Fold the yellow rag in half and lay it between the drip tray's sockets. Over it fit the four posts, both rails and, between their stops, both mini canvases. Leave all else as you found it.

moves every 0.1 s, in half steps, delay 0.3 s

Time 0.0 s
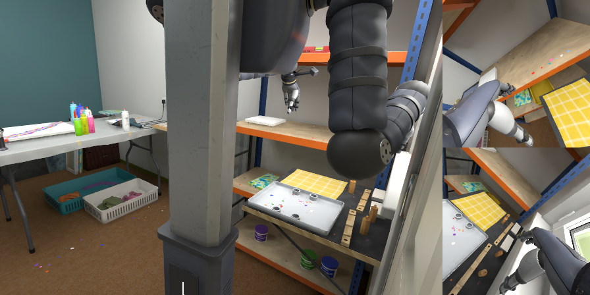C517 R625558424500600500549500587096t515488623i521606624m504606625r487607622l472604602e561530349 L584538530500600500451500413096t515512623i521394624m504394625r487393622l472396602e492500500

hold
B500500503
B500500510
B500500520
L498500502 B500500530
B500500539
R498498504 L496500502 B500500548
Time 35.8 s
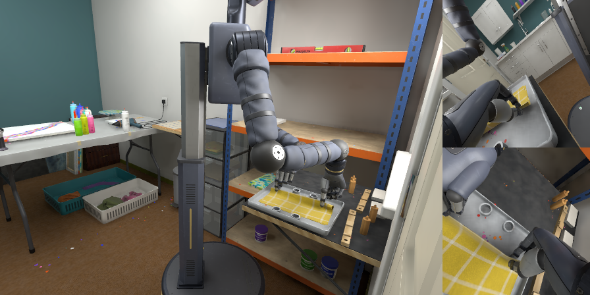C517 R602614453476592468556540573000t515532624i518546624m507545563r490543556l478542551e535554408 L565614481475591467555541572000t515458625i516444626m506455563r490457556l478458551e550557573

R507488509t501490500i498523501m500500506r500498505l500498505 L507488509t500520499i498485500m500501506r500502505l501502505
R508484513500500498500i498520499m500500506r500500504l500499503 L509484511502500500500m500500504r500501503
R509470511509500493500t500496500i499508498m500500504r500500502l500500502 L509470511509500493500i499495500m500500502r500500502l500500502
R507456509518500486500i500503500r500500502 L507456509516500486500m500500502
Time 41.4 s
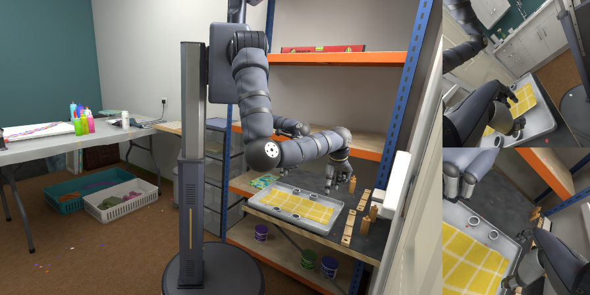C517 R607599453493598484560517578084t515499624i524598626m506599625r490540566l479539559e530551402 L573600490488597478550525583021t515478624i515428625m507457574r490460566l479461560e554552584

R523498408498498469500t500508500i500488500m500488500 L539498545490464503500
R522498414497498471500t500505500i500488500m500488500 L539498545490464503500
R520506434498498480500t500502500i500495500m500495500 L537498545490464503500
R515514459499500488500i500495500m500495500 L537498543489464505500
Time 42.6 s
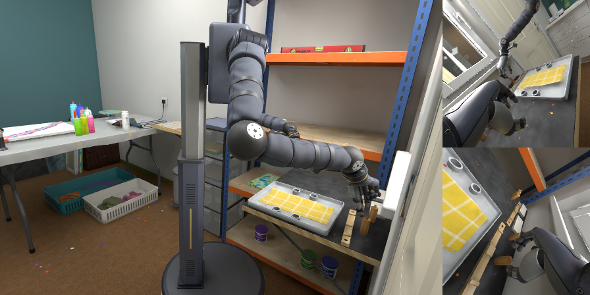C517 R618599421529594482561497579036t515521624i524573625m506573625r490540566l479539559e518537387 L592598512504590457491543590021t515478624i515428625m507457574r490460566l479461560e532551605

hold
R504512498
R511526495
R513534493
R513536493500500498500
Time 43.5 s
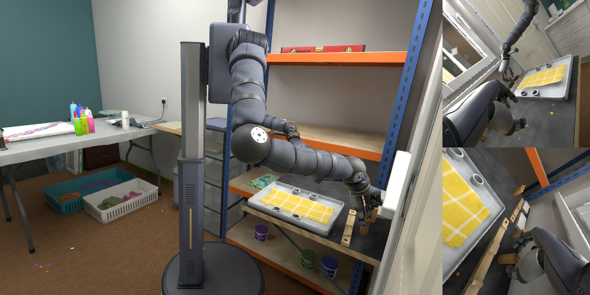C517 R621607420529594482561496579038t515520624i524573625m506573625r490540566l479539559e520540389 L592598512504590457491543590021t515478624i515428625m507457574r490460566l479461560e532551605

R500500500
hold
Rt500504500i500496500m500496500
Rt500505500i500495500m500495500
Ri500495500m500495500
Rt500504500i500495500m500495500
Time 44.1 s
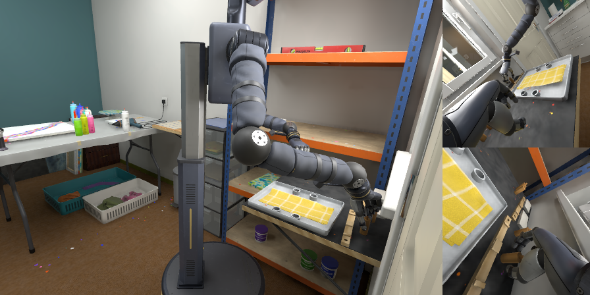C517 R621610419529594482561496579038t515520624i524573625m506573625r490540566l479539559e521542390 L592598512504590457491543590021t515478624i515428625m507457574r490460566l479461560e532551605

Rt500504500i500495500m500495500
Rt500504500i500495500m500495500
Rt500504500i500495500m500495500
Rt500504500i500495500m500495500
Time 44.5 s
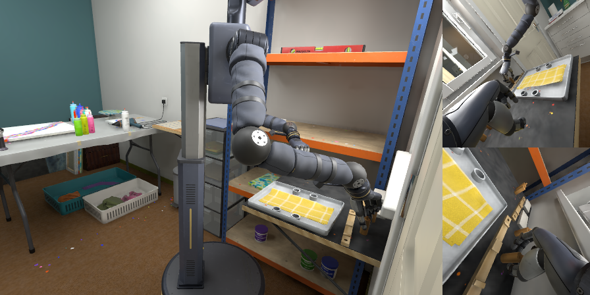C517 R621610419529594482561496579027t515525624i524568625m506567625r490540566l479539559e521542390 L592598512504590457491543590021t515478624i515428625m507457574r490460566l479461560e532551605

Rt500504500i500495500m500495500
Rt500499500i500495500m500501500
Rt500505499i500498499m500498499
Rt501512496i499496498m500495497r500500498l500500498
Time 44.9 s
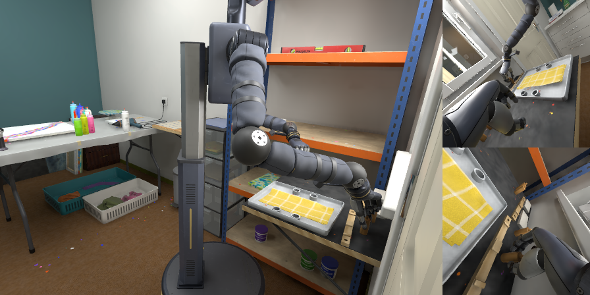C517 R621610419529594482561496579018t515529624i524562626m506562626r490540566l479539559e521542390 L592598512504590457491543590021t515478624i515428625m507457574r490460566l479461560e532551605

Rt501517495i499495498m500492497r500500497
Rt501513496i499495498m500494497l501500497
Rt501512497i499494498m499493498r500500497
Rr500500497l501500498
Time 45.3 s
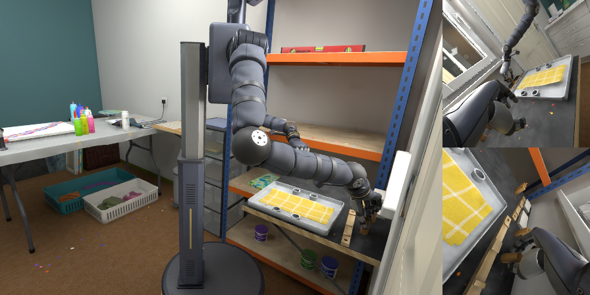C517 R621610419529594482561496579016t515529624i524560625m506561625r490540565l479539559e521542390 L592598512504590457491543590021t515478624i515428625m507457574r490460566l479461560e532551605

Rl500500498
Rt501513496m500493497r500500497l500500498
Rl500500498
R500496500t501514496i499494498r500501497l500501498
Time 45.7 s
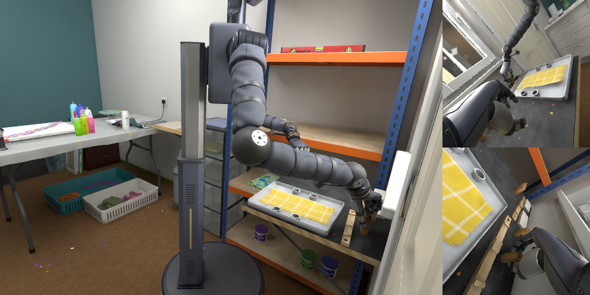C517 R621610419529594482561496579014t515530624i524560625m506561626r490540562l479539556e521542390 L592598512504590457491543590021t515478624i515428625m507457574r490460566l479461560e532551605

R496478503l500501498
R487456507i498493498m500492497l500501498
R462442518t501514496m500492496r499501499
R438440529t501515496l500501499
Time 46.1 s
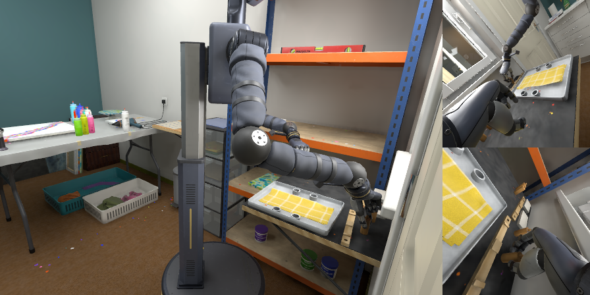C517 R621609419529594482561496579014t516531624i524560625m506561626r490540558l479540553e521542390 L592598512504590457491543590021t515478624i515428625m507457574r490460566l479461560e532551605

R415460536t501516495m500491496r500501499l500501499
R400486540t501517495i499492497r500501499e412488510
R396500544e405492523
R396500544r500502499e406488529
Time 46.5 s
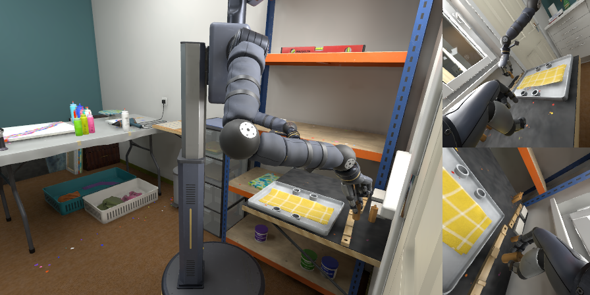C517 R611598424530594482561496579014t516531624i523559625m506560625r490541557l478541552e513537386 L592598512504590457491543590021t515478624i515428625m507457574r490460566l479461560e532551605

R396500542e405482533
R394502542
R396500542
R396502542500500502500
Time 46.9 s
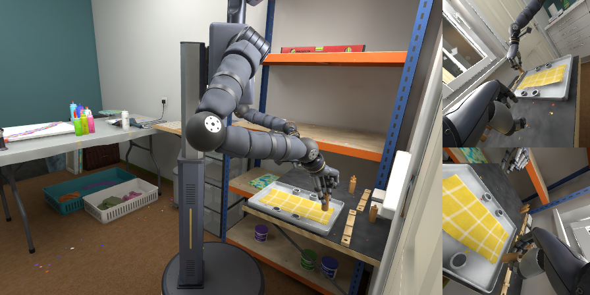C517 R589597433530594482561496579014t516531624i524559625m507560625r490543556l478542551e493534390 L592598512504590457491543590021t515478624i515428625m507457574r490460566l479461560e532551605

R402508541
R415516536
R445530524
R477540509
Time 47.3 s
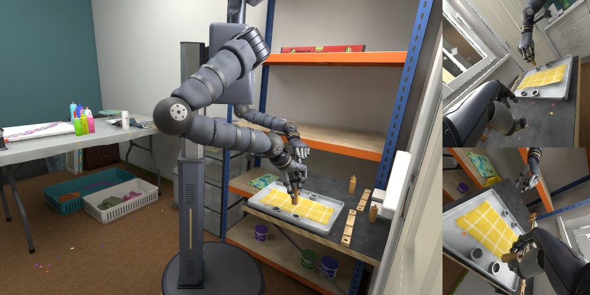C517 R566597441529594482561496579014t516531624i524559625m507560625r490543556l478542551e473527398 L592598512504590457491543590021t515478624i515428625m507457574r490460566l479461560e532551605

R496528502
R502510498
hold
hold
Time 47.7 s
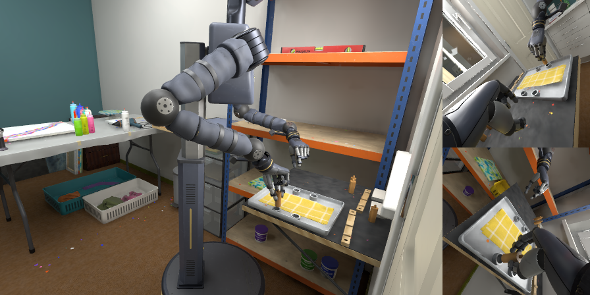C517 R556604445529594482561497579014t516531624i524559625m507560625r490543556l478542551e464523405 L592598512504590457491543590021t515478624i515428625m507457574r490460566l479461560e532551605

hold
hold
R500500500
hold
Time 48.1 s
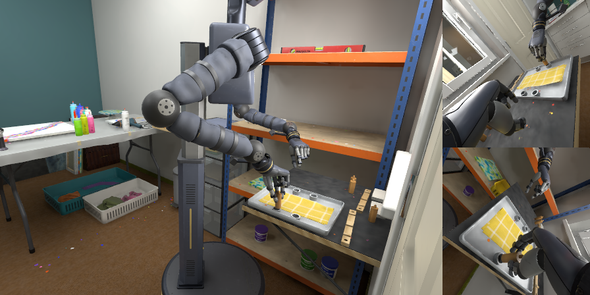C517 R556604445529594482561497579014t516531624i524559625m507560625r490543556l478542551e464523404 L592598512504590457491543590021t515478624i515428625m507457574r490460566l479461560e532551605

hold
R498500500502500502500
R498500500502500504500
R500500498503500504500
R500500498503500504500
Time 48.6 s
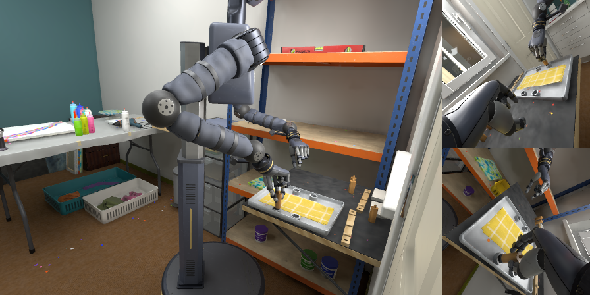C517 R556604445529594482561497579014t516531624i524559625m507560625r490543556l478542551e464523404 L592598512504590457491543590021t515478624i515428625m507457574r490460566l479461560e532551605

R498502498503500506500
Ri498494498m499491496
R500506500502500502500
R500512500
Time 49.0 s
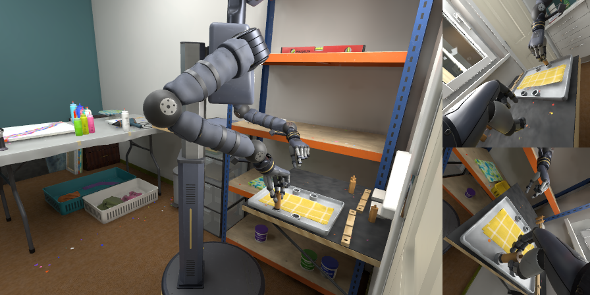C517 R556604445526595484561497579014t516531624i524559625m507560625r490543556l478542551e466523402 L592598512504590457491543590021t515478624i515428625m507457574r490460566l479461560e532551605

R500514500
R500514500
R500514500
R500514500
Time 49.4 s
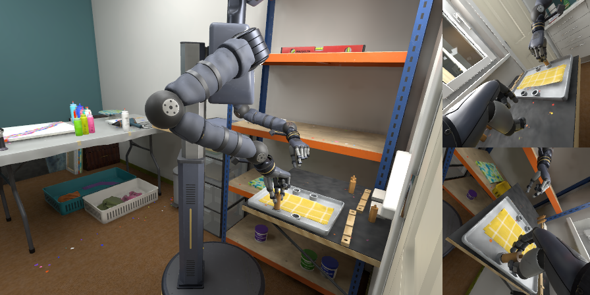C517 R555606445524596485561497579014t516531624i523559625m506560625r490543556l478542551e467524401 L592598512504590457491543590021t515478624i515428625m507457574r490460566l479461560e532551605

hold
hold
R500500500
hold
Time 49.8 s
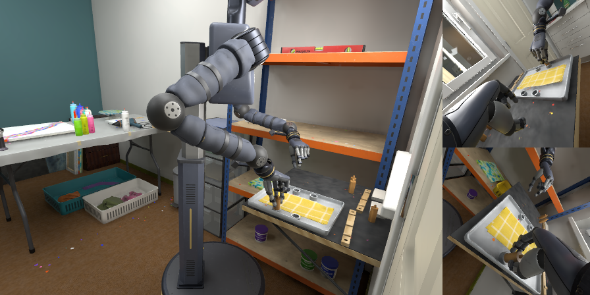C517 R555609445524596485561497579014t516531624i523559625m506560625r490543556l478542551e468525401 L592598512504590457491543590021t515478624i515428625m507457574r490460566l479461560e532551605

Rt501513496i499495498m500493497
Rt500504499i500498499m500498499
Rt500499500i500501500m500501500
Rt500498500i500502500m500502500
Rt500497500i500503500m500503500
Rt500496500i500504500m500504500
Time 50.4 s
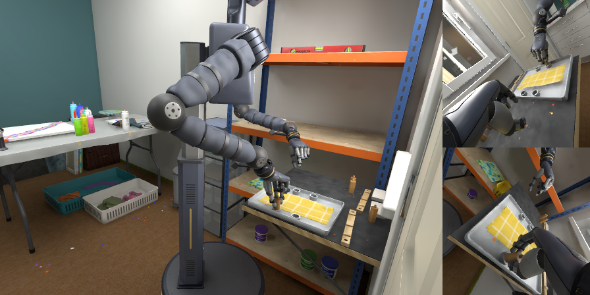C517 R555609445524596485561497579015t516530624i524560625m506561626r490543556l478542551e468525401 L592598512504590457491543590021t515478624i515428625m507457574r490460566l479461560e532551605

Rt500490500i500511500m500511500r500498504l500498504
Rt500493500m500509500l500499503
Rr500498507l501498506
Ri500503500r500499504
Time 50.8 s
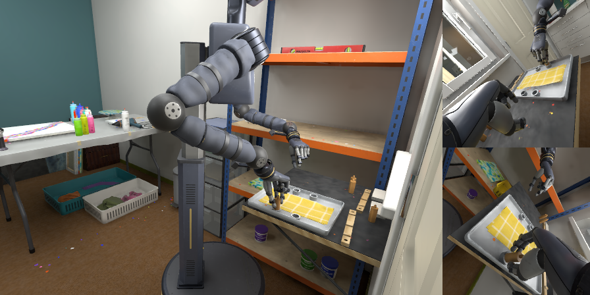C517 R555609445524596485561497579023t515526624i523564625m506565626r490543556l478542551e468525401 L592598512504590457491543590021t515478624i515428625m507457574r490460566l479461560e532551605

R500498500r500500504l500500503
R500480500r500500502l500500502e489494507
R504462500r500500502l500500502e487488507
R528452499498500498500r500500502e502502500
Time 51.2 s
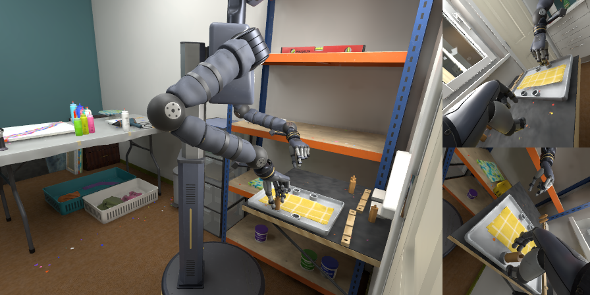C517 R555609445524596485561497579037t515520624i523573625m506573626r490541563l479539557e468525401 L592598512504590457491543590021t515478624i515428625m507457574r490460566l479461560e532551605

R559454497497500496500e523526497
R583470496495502495500r500499501e544552499
R595488495495502493500e562564501
R601498494495500493500e572568503
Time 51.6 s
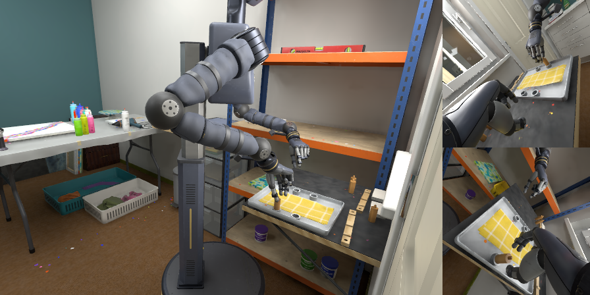C517 R559601445525596484561497579038t515520624i523573625m506573626r490541565l478539559e467524402 L592598512504590457491543590021t515478624i515428625m507457574r490460566l479461560e532551605

R601498494495500493500
R601498496495500491500
R599500496495500491500
R599500494495500491500
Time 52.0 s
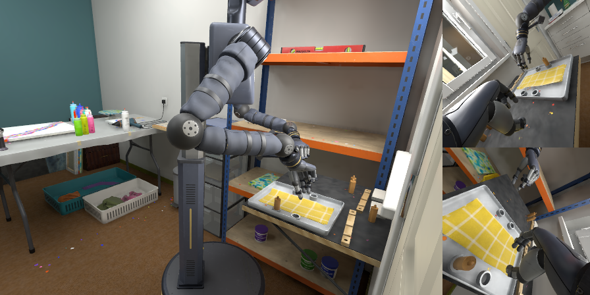C517 R580598444529594480561498579038t515520624i523573625m506573626r490540566l479539559e480537402 L592598512504590457491543590021t515478624i515428625m507457574r490460566l479461560e532551605

R601498494495500491500e583538512
R601498496495500491500e583534516
R599498496495500491500e583528516
R597498494495500493500e583522516
